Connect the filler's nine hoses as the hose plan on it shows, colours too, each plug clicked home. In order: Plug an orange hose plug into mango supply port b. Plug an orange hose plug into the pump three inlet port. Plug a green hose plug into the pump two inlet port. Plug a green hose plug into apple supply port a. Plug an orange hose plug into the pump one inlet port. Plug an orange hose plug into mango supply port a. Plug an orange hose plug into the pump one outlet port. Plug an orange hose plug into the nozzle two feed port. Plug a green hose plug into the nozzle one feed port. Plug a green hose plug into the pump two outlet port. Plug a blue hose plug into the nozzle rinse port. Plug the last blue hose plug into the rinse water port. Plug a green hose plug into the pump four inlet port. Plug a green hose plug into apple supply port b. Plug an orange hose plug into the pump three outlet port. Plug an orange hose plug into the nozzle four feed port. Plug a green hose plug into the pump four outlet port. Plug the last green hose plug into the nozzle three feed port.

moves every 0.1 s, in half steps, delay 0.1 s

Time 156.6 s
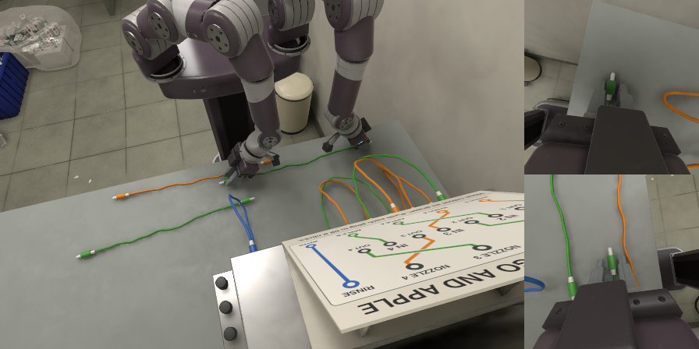C561 R463696351444581484472500596025e481582371 L576696383555582517529500404025e538581385

hold
hold
R498500502500500500475 L498498502500502500475
hold
hold
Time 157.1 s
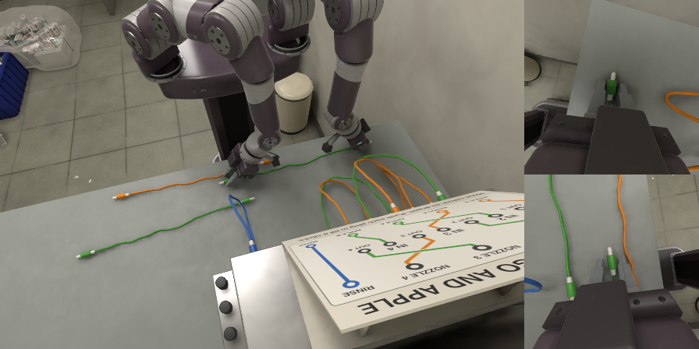C561 R463696351444581483472500596015e481583371 L576696383555582516528500404015e538581385

hold
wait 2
R498494502 L498494500
R500478500500498500500 L496476499500502500500
R502454500500494500500 L494454499500506500500
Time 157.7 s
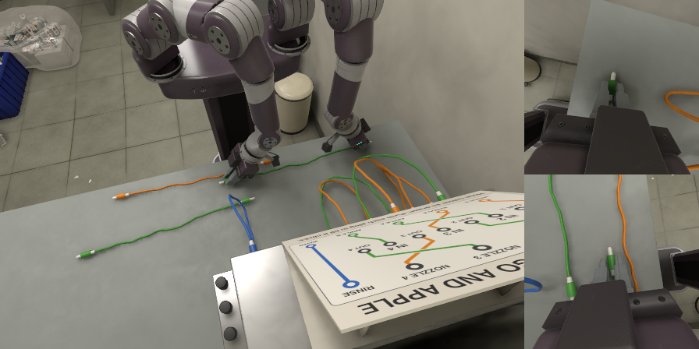C561 R463695351444581483471500596014e481581371 L575694383555582516528500404014e538579386

R506426499500486500500 L493424495500512498500
R509406497500478500500 L490406490500518498500
R512412492500470500500 L491412484500526500500
R513428486500464500500 L491430480500532500500
